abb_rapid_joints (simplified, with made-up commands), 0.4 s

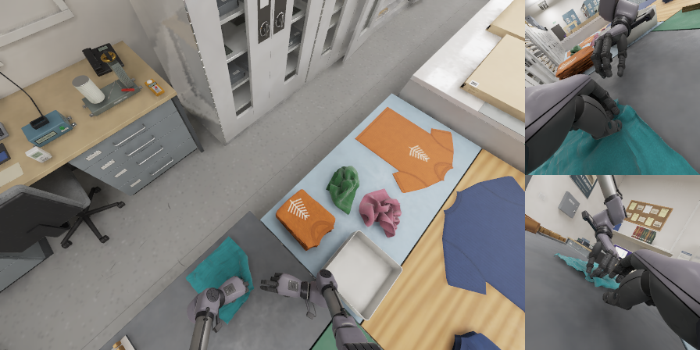R joints -12 2 51 93 -74 -133, 139 -30 831, 6 66 -75, 27 72 65, 32, tips 17 38 125, 24 85 126, 5 85 125, -11 40 66, -27 37 59. L joints -30 -6 85 48 -51 -90, 125 89 816, -8 -16 -98, -52 85 -10, 9, tips 15 -33 124, 21 -58 126, 5 -56 126, -11 -40 66, -27 -38 59. Torso joints 729. Base. Camera 220 -2 1819, 41 -1 -91, -3 -100 0
T_ROB_R: MoveAbsJ [-12.3,1.6,50.6,93.1,-73.9,-132.8], v10, fine, tool0;
T_ROB_R: g_MoveTo 32.4;
T_ROB_R: Set_thumb [17.5,38.1,124.6];
T_ROB_R: Set_index [24.0,85.5,125.6];
T_ROB_R: Set_middle [5.0,85.4,125.0];
T_ROB_R: Set_ring [-11.3,39.7,65.7];
T_ROB_R: Set_little [-27.0,37.3,59.2];
T_ROB_L: MoveAbsJ [-30.4,-6.2,85.1,48.4,-51.0,-90.0], v10, fine, tool0;
T_ROB_L: g_MoveTo 8.7;
T_ROB_L: Set_thumb [15.2,-33.0,124.3];
T_ROB_L: Set_index [21.4,-57.9,125.6];
T_ROB_L: Set_middle [5.0,-55.6,125.8];
T_ROB_L: Set_ring [-11.3,-39.9,66.0];
T_ROB_L: Set_little [-27.1,-37.8,59.3];
Set_torso [728.5];
Set_base [0.0,0.0,0.0];

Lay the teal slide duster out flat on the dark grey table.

T_ROB_R: MoveAbsJ [-12.4,1.6,50.7,93.0,-73.9,-132.8], v10, fine, tool0;
T_ROB_R: g_MoveTo 33.1;
T_ROB_R: Set_thumb [17.3,37.8,124.7];
T_ROB_R: Set_index [24.3,85.6,125.6];
T_ROB_R: Set_middle [5.0,85.5,125.5];
T_ROB_R: Set_ring [-11.6,39.7,65.2];
T_ROB_R: Set_little [-27.3,37.3,59.3];
T_ROB_L: MoveAbsJ [-30.4,-4.1,84.1,54.5,-50.9,-93.5], v80, fine, tool0;
T_ROB_L: g_MoveTo 0.0;
T_ROB_L: Set_thumb [14.6,-39.8,124.2];
T_ROB_L: Set_index [20.0,-48.2,124.8];
T_ROB_L: Set_middle [5.0,-46.6,125.6];
T_ROB_L: Set_ring [-11.3,-40.0,65.7];
T_ROB_L: Set_little [-27.1,-37.8,59.4];
